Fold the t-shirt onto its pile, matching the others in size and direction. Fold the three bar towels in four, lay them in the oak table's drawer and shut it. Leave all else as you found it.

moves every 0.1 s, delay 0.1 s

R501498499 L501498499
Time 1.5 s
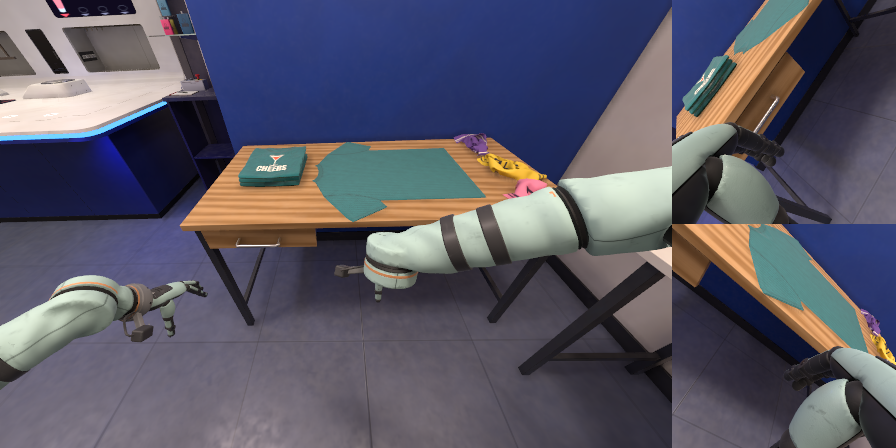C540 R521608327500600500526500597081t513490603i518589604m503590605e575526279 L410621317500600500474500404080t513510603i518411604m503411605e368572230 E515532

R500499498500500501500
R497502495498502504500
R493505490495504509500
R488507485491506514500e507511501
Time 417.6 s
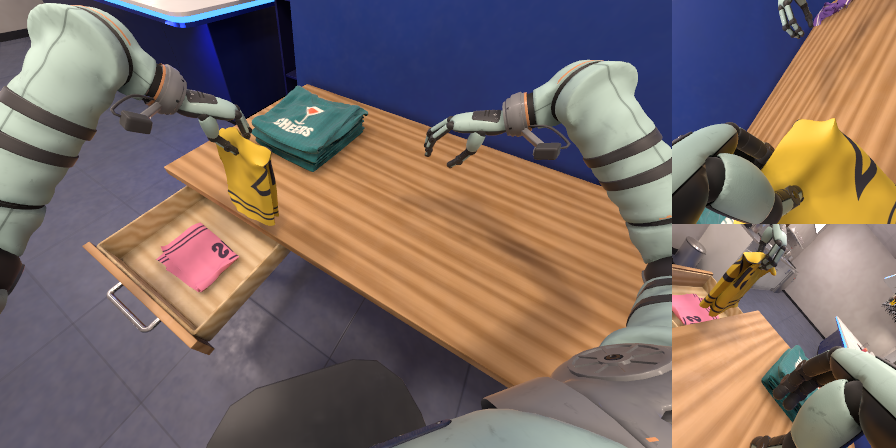C553 R555569343479597511414476544036t513515604i518563605m504564606e622565276 L456566339507600505416509446000t514463602i517449605m503452605e398560272 E485545

hold
hold
hold
hold
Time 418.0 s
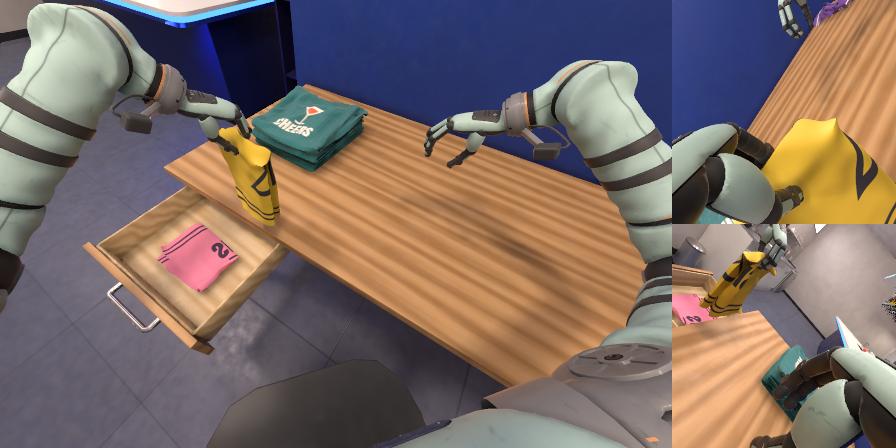C553 R555569343479597511414476544036t513515604i518563605m504564606e622565276 L456566339507600505416509446000t514463602i517449605m503452605e398560272 E485545

hold
hold
hold
hold
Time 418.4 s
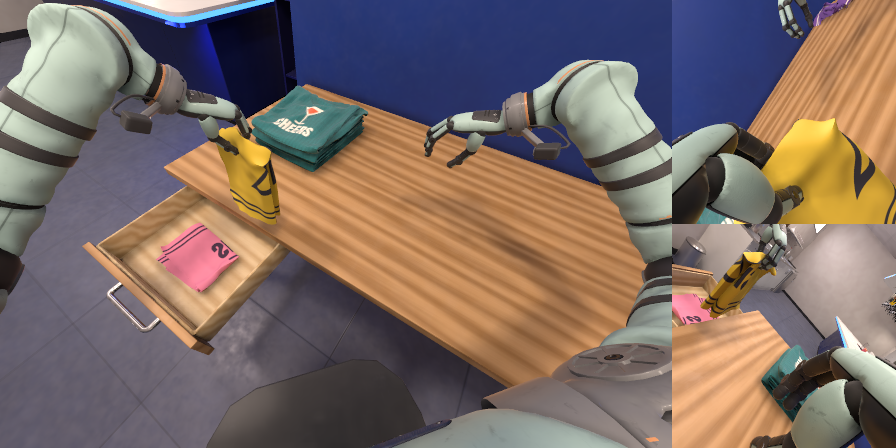C553 R555569343479597511414476544036t513515604i518563605m504564606e621565276 L456566339507600505416509446000t514463602i517449605m503452605e398560272 E485545

hold
hold
hold
hold
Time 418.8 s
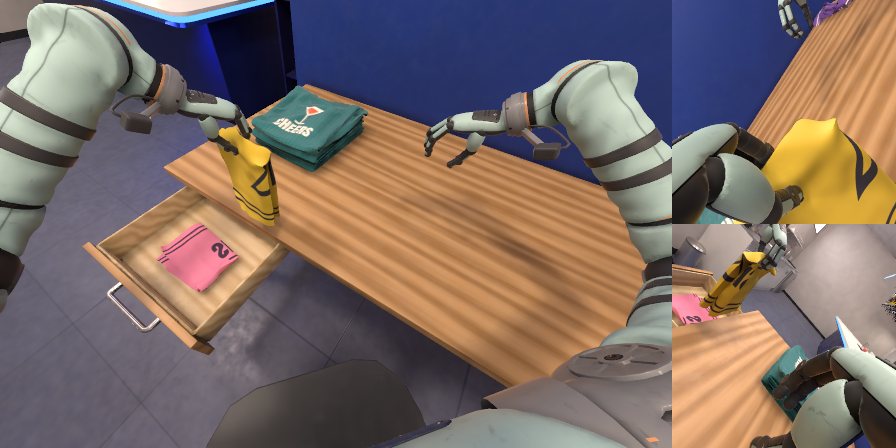C553 R555569343479597511414476544036t513515604i518563605m504564606e621565276 L456566339507600505416509446000t514463602i517449605m503452605e398560272 E485545

hold
hold
hold
hold
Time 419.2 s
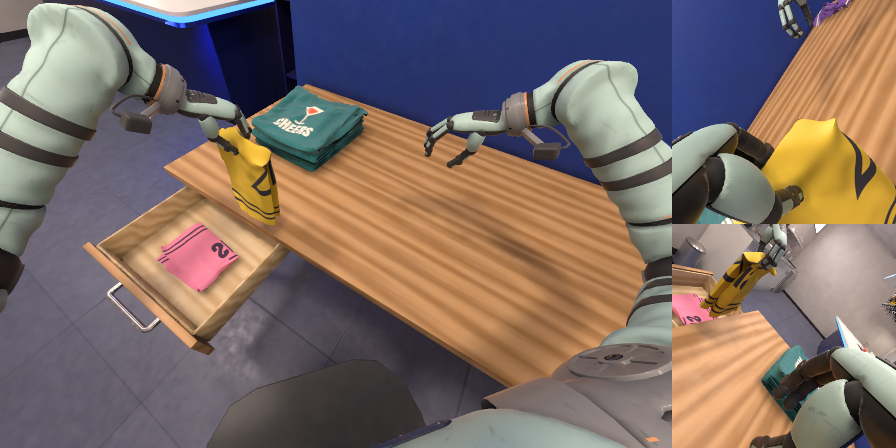C553 R555569343479597511414476544036t513515604i518563605m504564606e621565276 L456566339507600505416509446000t514463602i517449605m503452605e398560272 E485545

hold
hold
hold
hold
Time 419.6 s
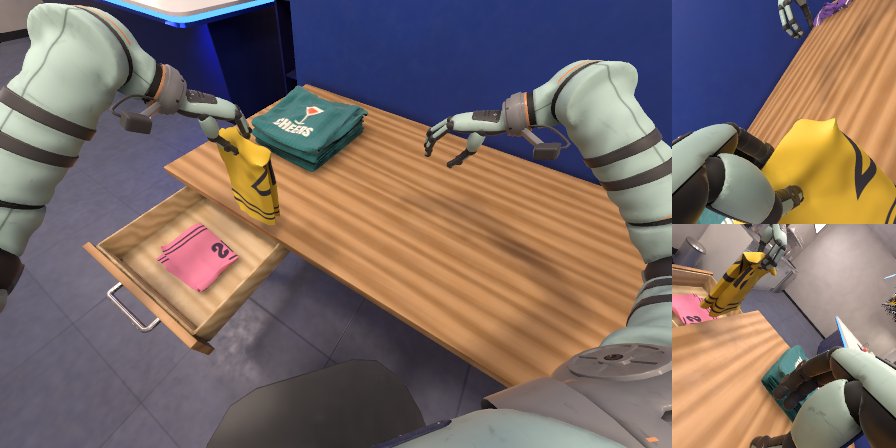C553 R555569343479597511414476544036t513515604i518563605m504564606e621565276 L456566339507600505416509446000t514463602i517449605m503452605e398560272 E485545

hold
L494498497500497500500
L488499495500493500500
L485499495501491499500
